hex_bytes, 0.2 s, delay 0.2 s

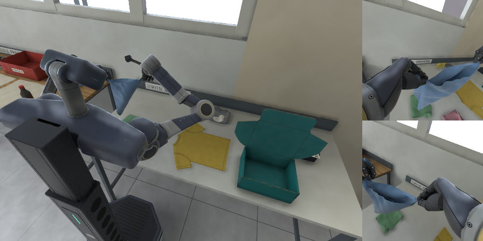R -183 503 915, -33 90 28, 14 -25 96, 0, tips 14 42 125, 22 51 126, 4 48 125, -12 47 121, -28 49 110. L -417 556 985, 76 62 -18, -33 13 -93, 2, tips 11 -45 125, 22 -51 126, 4 -73 126, -13 -73 122, -27 -75 109. Base. Camera 923, 2 66 75, 100 -4 0

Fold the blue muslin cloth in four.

800800800800800800FFF8008008008008008008008008008008008008008008007FF7FE7F2800800800FFF800800800800800800800800800800800800800800800800800800
